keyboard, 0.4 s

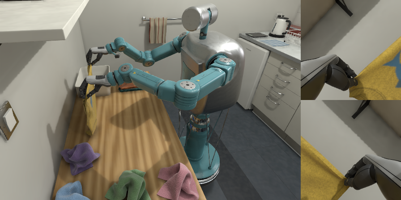R -375 464 1092, -56 82 -12, -80 -57 -17, 0, tips 15 38 125, 22 51 126, 6 50 125. L -296 463 720, -56 82 -12, 80 58 17, 0, tips 15 -37 125, 22 -52 126, 3 -51 126. Base. Camera 772, 0 56 83, 100 0 0

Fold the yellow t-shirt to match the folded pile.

R> d32 f29 w8 L> d32 f29 w7
